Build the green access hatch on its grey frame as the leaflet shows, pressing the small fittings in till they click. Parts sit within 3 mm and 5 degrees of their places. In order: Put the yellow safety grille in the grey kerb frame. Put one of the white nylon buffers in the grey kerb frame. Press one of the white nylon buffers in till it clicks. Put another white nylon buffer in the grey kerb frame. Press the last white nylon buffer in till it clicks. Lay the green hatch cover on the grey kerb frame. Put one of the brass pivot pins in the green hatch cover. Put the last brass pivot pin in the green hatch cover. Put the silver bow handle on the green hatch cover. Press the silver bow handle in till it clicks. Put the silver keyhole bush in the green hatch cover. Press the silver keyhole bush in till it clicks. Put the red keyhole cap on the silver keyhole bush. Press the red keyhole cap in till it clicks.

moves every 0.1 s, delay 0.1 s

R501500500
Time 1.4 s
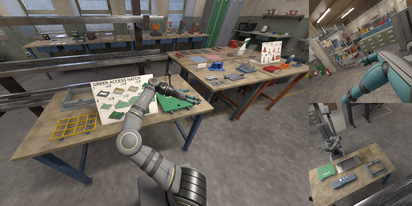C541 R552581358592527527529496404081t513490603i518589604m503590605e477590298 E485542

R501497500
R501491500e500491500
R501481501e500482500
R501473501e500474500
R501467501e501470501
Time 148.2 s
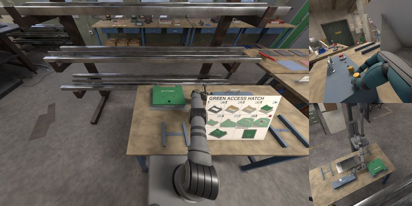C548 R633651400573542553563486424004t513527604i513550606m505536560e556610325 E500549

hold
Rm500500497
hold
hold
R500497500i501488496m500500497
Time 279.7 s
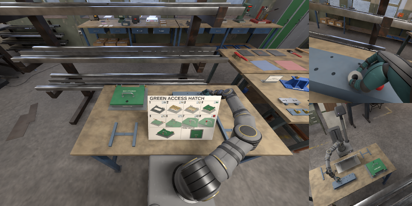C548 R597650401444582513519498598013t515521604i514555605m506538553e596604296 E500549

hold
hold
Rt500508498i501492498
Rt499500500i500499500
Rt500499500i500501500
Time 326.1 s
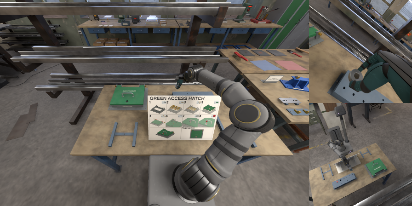C548 R541617396482598502504499600017t513519605i512559605m505537553e571563294 E500549

R441497495501506500500e466488505
R440498494501506501500
R441499494501506500500
R441500495500506500500
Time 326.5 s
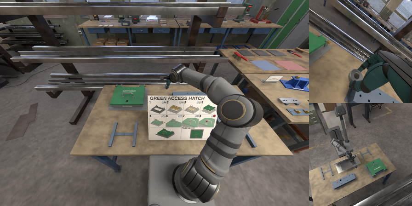C548 R521617394482598504512498599017t513519605i512559605m505537553e560558295 E500549

R441502495500506500500
R441503495500506500500
R441505495500505500500e471508517
R441506495501505500500e470511518
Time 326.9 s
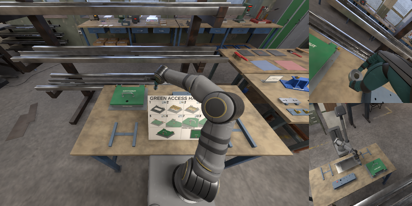C548 R502617393482598505518499598017t513519605i512559605m505537553e549558299 E500549

R442509496501505500500
R442510496501506500500
R443513496500506500500
R443515496500505501500
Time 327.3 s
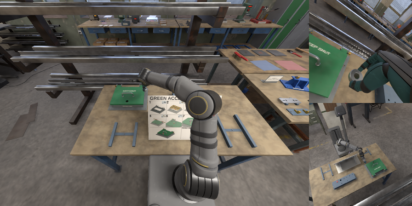C548 R482620392482598506524498597017t513519605i512559605m505537553e539562305 E500549

R445519497501505501500
R446522497501505500500t500516496
R449528498501504500500
R454532499501504500500
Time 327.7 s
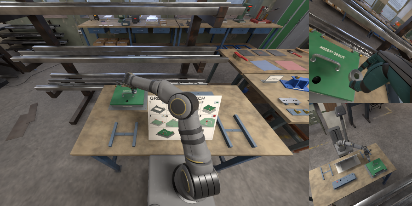C548 R463626391483598507530498595017t513519605i512559605m505537553e525570310 E500549

R465534500
R477530501
R488520501
hold
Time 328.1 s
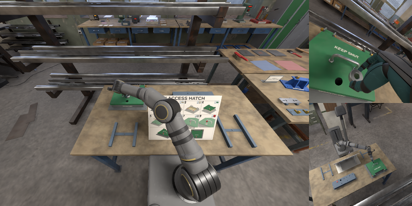C548 R450637391483598508534498594017t512519605i512559605m505537553e513581313 E500549

hold
hold
hold
hold
hold
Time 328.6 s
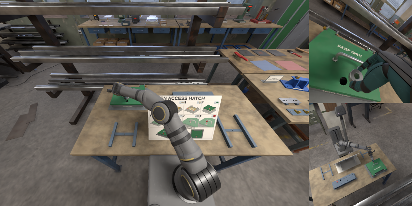C548 R449639391483598509534497594017t512519605i512559605m505537553e512583313 E500549

R502499500
hold
hold
R502499500
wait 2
R500503501
R498509502
R495516503e494515505
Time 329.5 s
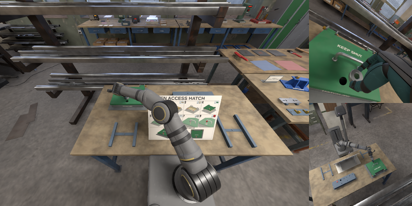C548 R449640391483598509534497594017t512519605i512559605m505537553e512583313 E500549

R494519504
R494517503
R496513502
R498508501
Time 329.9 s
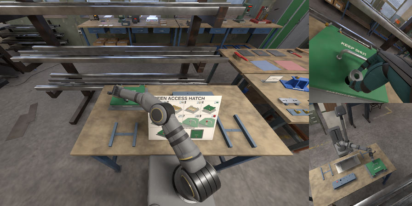C548 R447646392483598509534498594017t512519605i512559605m505537553e510588314 E500549

R500506501
R500504501
R501504500
R501504500
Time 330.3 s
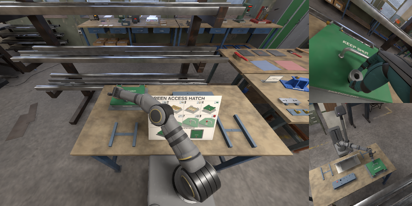C548 R446648392483598509534497594017t512519605i512559605m505537553e509590315 E500549

R501504500t499516496
R501503500
R501502500
hold
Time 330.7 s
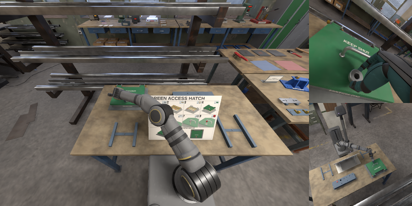C548 R446649392483598509534497594017t512518604i512559605m505537553e509590315 E500549

hold
hold
R501500500
R501501500
R501502500
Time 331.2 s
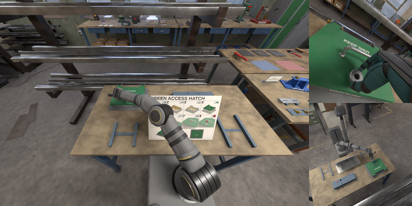C548 R446650392483598509534497594017t511518604i512559605m505537553e509590315 E500549

R501502500
R501502500
Rt502517496
hold
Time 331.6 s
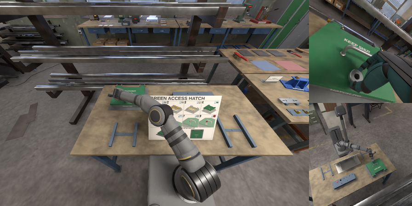C548 R446651392483598509534497594017t511518604i512559605m505537553e509591315 E500549

hold
R502500500t501513497i502488497
Rt500504499i501496499
Rt499500500i500501500
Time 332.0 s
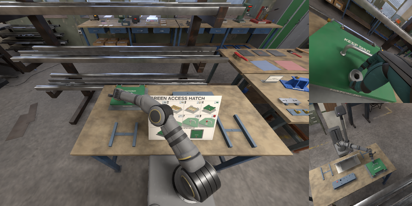C548 R446651392483598509534497594017t512518604i512559605m505537553e509591315 E500549

Rt499499500i500501500
Rt499498500i499502500
Rt500498500i500502500
Rt500495500i500506500m500500501
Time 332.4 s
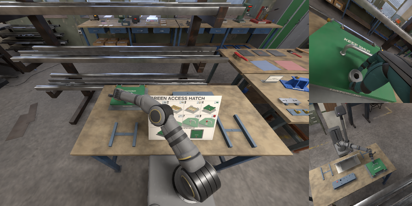C548 R446651392483598509534497594021t511516605i512561605m505537553e509591315 E500549

Rt501495500m500499505
Rt501497500m500499506
Rm500499506
R500498500m500500505
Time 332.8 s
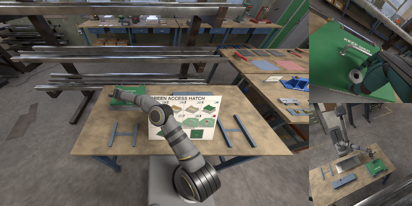C548 R446651392483598509534497594027t512512605i512566605m505536558e509591315 E500549

R500496500
R501493500
R501491500m500500501
R501490500
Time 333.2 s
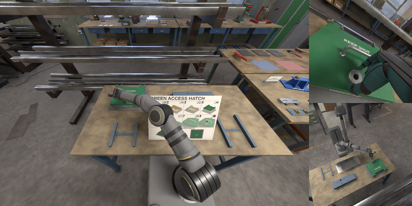C548 R446650392483598509534497594027t512512605i512567605m505536562e509591315 E500549

R501492500
hold
R501498500
hold
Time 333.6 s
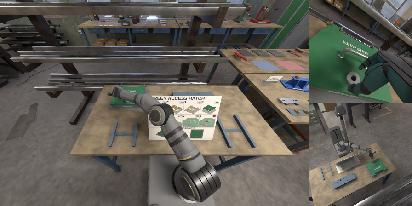C548 R446648392483598509534497594027t512512605i512567605m505536562e509590314 E500549

hold
R501499500498501500500t501506500i501494500
R501499499497501501500t501511500i501489500
R501501499t500512500i500488500
R502502499t500511500i500490500
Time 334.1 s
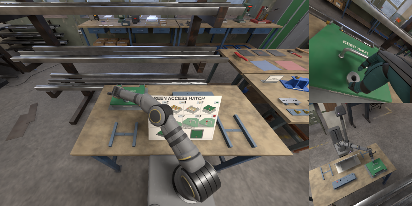C548 R446648392483598507534500594018t513518605i513560605m505536562e508590315 E500549

R502504500t500510498i501490498m500500499
R501505500t500501500i500498500m500500501
R501506500t500501499i500497499
R501507500t502515494i503485494m500500499
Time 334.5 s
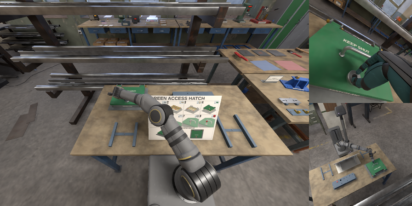C548 R446649392482598506535500594004t513527604i513551605m505536562e509591315 E500549

R501509500t504529486i506471484m500500497
R501511501t505536479i507467478
R501511502t504529483i505477484m500500497
R502512502t504526486i504481488m500500497
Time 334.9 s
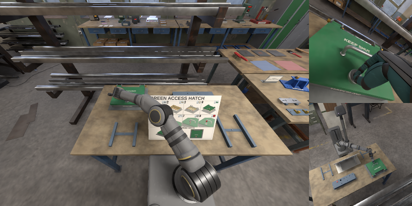C548 R446650392482598507535500594000t512534601i515539600m505536560e508591316 E500549

R503506502t501493503i498513505m500500503
R503501502m500500502
R503500502t500492503
Rt499492503m500500502
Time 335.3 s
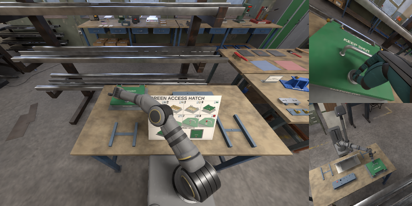C548 R446650392482598506535500594000t514533602i514547604m505536561e508591315 E500549

Rt499492503i499506502m500500502
R501500500t499492503
Rt498491502i498506501
hold
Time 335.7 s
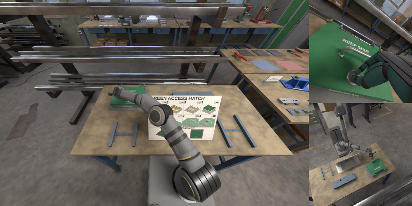C548 R446649392482598507535500594001t514530604i513551605m505536563e508591315 E500549

Rt498492501
Ri499500500
Rt498491501i500500499
Rt498484500i500505500
Rt499477499i500511500
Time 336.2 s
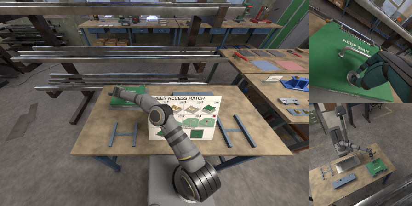C548 R446649392482598507535500594006t513526605i513553605m505536563e508591315 E500549

Rt499479499i500512501
Rt501494500i500511500
Rt501503500i500505500
hold
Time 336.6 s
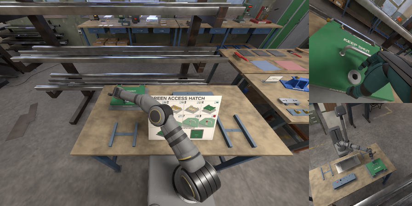C548 R446650392482598506535500594032t512507604i513566606m505536563e508591315 E500549

R501500500
R501502500i500499500
R500503500t500501500
R500504500
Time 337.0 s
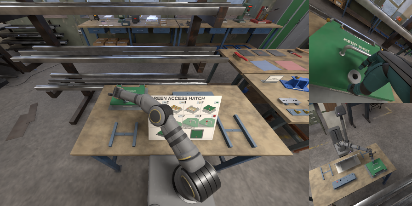C548 R446650392482598506535500594028t513511604i513567606m505536563e508591315 E500549

hold
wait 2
Rt500502500i500498500
Rt500505500i500495500
Ri500495500
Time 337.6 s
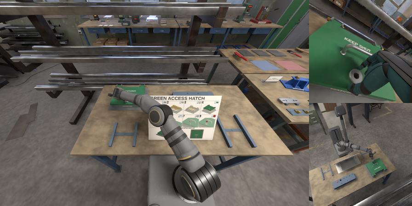C548 R446651392482598506535500594027t513512604i513566606m505536563e508591315 E500549

Rt500505500i500494500
Rt500504500i500494500
Rt500504500i500499500
R501500500t500499500i500498499
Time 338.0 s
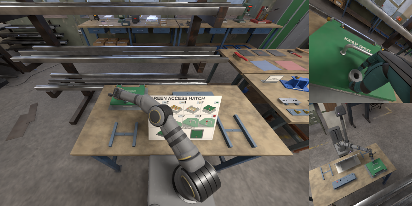C548 R446651392482598506535500594019t513517604i513561606m505536563e508591315 E500549

Rt500504499i501492498m500500499
Rt501510498i502486497m500500497
Rt501515497i502483496
Rm500500497
R501498499m500500497
R501497500
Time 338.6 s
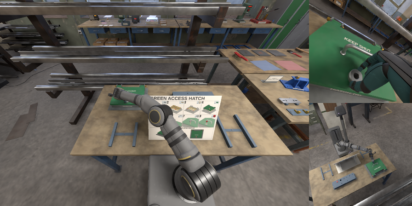C548 R446651392482598506535500594017t512518604i513559605m506536559e508592315 E500549

R501497500m500500497
R501496500
hold
Rt502508498i501491498m500500497
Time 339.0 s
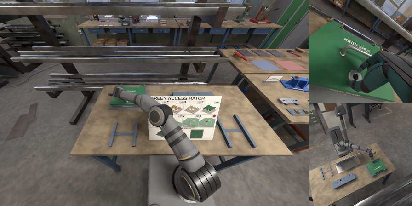C548 R446650392482598507535500594011t513522604i513555605m506536556e508591315 E500549

Rt501505499i501492498m500501498
Rt501506499i501491498
Rt501508498i501490497
Rt501509498i501489497
Rt501510497i502488496m500500501
R501500499t501511497i502487496m500500502
R501499499t501512497i502486496
R500498499t501513496i502484495m500500502
R500496499t501514496
Rt501515495i502482493
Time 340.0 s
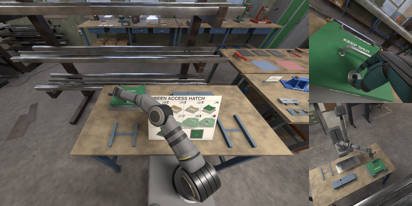C548 R446650392482598506535500594010t513524604i514555605m506537556e508591315 E500549

R500495499
Rt502517494i503480492
hold
Rt503519493i504478491
hold
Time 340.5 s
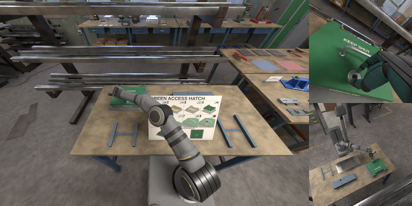C548 R446649392482598506535500594004t513527603i515550604m506537557e508591314 E500549

Rt501513495i501488495m500500499
R502500501t499490504i496513505m500499504
Rt500498502i497507503m500499505
Rt500493503i498510504m500500505
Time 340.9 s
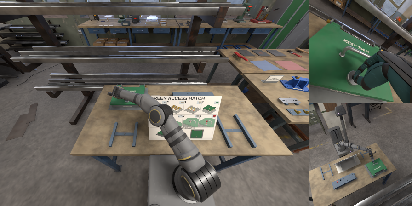C548 R446649392482598506535500594000t513532602i515545603m506537558e508590314 E500549

Ri499504501m500500502
Ri499503501m500500502
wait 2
R501500500
R501501500
R501503500
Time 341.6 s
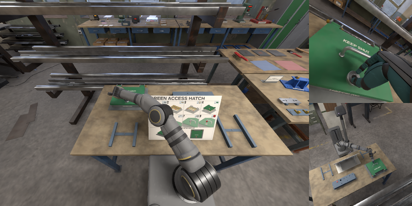C548 R446649392482598506535500594005t513527604i513552605m506536563e508590315 E500549

R501505500
R501507500
R501509500
R501511500
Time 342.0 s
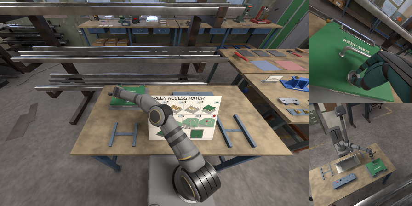C548 R446649393482598507535500594004t513527604i513552605m506536563e508591315 E500549

R501514500
R501515500t499499501i499500500
R501517500
hold
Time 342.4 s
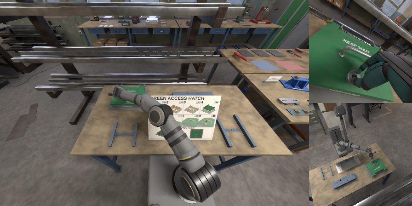C548 R446649393481598507535500594004t513527604i513552605m506536563e508591315 E500549

R501517501t499498501i499500500
Rt499497501
hold
Rt499497501
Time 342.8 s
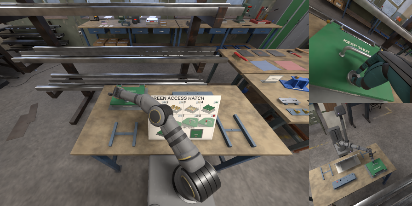C548 R446649393481598507534500594004t513528604i513552605m506536563e508591316 E500549

hold
Rt499497501
R501515501
R501513501t498496501
R501510501
R500507501
R500503500t498496501
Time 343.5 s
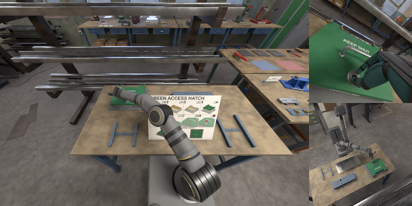C548 R446649393481598506534500594004t513527604i513552605m506536563e508591315 E500549

R500500500
R501498500
R501497500t498495501
R501497500
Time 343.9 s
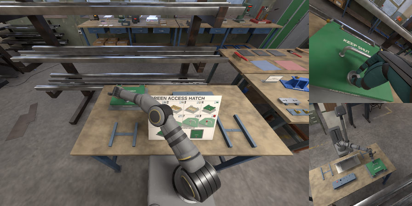C548 R446649392482598506535501594006t512526605i513552605m506536563e508590314 E500549

Rt500501500
Rt501503499
hold
hold
R502498500i500501500
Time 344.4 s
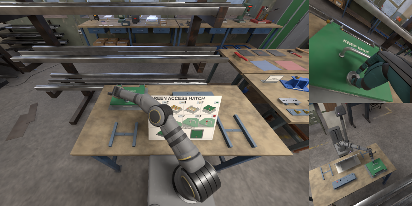C548 R446648392482598506535500594006t512526605i513552605m506536563e508590314 E500549

R502494500t501494500i500506500
R503488499t501489500i500511500
R504479499
R507471499t500493500
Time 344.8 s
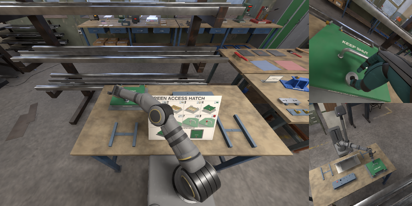C548 R447646392482598506535500594015t513520605i513559605m506536563e509589314 E500549

R518461498
R531454498500501501500
R546455498
R556460499501502502500e548456490
